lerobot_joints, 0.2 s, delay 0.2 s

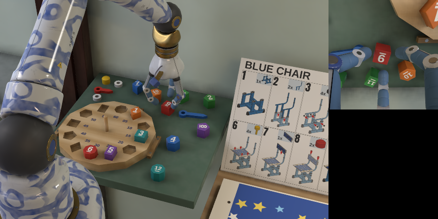R joints -6 51 -26 87 27 48 -87, 583 -99 47, 1 0 -100, 53 85 1, 42, tips 0 -29 147, 26 15 147, -25 15 147. Torso joints 542. Base. Camera -544 -453 935, 75 24 -62, 30 -95 0
{"j1.pos": -6.1, "j2.pos": 51.1, "j3.pos": -25.6, "j4.pos": 86.6, "j5.pos": 27.2, "j6.pos": 48.1, "j7.pos": -87.3, "grip.pos": 30, "thumb_x.pos": 0.0, "thumb_y.pos": -29.2, "thumb_z.pos": 146.7, "index_x.pos": 25.6, "index_y.pos": 14.9, "index_z.pos": 146.6, "middle_x.pos": -24.8, "middle_y.pos": 14.5, "middle_z.pos": 146.9, "t1.pos": 541.8, "forward.pos": 0.0, "left.pos": 0.0, "turn_left.pos": 0.0}

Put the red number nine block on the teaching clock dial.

{"j1.pos": -6.0, "j2.pos": 53.1, "j3.pos": -25.7, "j4.pos": 86.4, "j5.pos": 28.8, "j6.pos": 46.6, "j7.pos": -88.8, "grip.pos": 23, "thumb_x.pos": 0.0, "thumb_y.pos": -24.0, "thumb_z.pos": 146.7, "index_x.pos": 21.6, "index_y.pos": 11.9, "index_z.pos": 146.6, "middle_x.pos": -19.8, "middle_y.pos": 11.5, "middle_z.pos": 146.9, "t1.pos": 541.9, "forward.pos": -0.2, "left.pos": 0.0, "turn_left.pos": 0.0}
